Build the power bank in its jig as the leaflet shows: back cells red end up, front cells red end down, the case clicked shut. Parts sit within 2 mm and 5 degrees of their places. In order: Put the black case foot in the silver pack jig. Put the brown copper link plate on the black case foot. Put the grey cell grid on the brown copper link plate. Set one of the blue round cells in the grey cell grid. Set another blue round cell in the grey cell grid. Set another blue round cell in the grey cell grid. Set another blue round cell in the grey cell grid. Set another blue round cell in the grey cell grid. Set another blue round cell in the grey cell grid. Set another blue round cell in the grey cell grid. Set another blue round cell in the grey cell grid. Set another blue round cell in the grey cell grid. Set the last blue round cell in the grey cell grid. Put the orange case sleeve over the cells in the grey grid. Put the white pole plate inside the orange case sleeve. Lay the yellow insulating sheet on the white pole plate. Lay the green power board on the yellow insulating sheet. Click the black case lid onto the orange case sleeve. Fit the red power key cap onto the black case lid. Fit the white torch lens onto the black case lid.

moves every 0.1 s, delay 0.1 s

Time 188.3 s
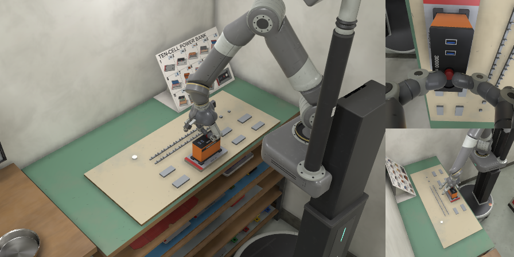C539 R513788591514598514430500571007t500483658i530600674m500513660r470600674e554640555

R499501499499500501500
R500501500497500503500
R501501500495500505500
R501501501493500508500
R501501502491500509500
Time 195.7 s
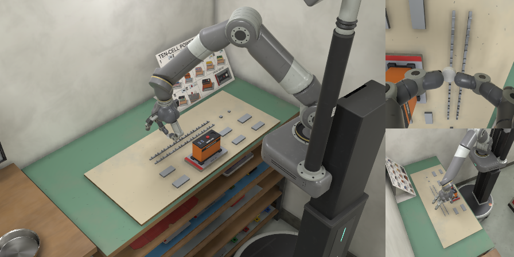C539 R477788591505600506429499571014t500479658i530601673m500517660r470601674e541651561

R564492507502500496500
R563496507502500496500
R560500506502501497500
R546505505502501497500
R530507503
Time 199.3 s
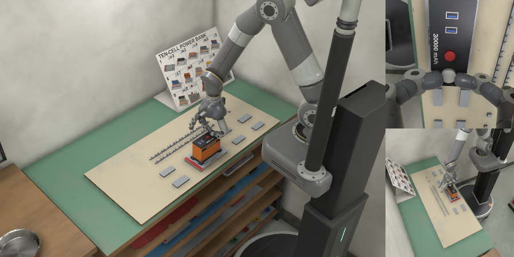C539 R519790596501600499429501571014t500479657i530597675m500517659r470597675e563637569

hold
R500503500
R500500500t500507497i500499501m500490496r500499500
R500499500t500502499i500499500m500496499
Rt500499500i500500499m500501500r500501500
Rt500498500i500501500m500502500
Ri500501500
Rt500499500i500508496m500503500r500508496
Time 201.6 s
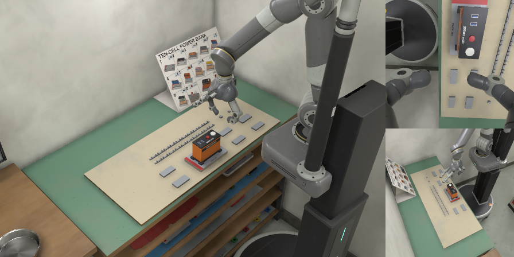C539 R528762588501600499429501571050t500462659i530625657m500535662r470624657e591626554

hold
hold
hold
hold
hold
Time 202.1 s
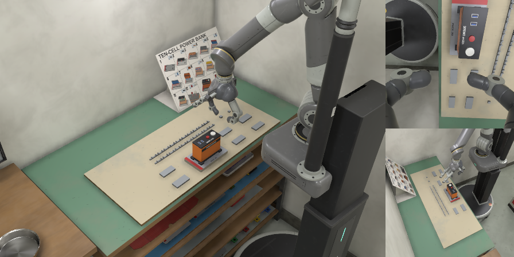C539 R528762588501600499429501571050t500462659i530625657m500535662r470624657e591626554

done
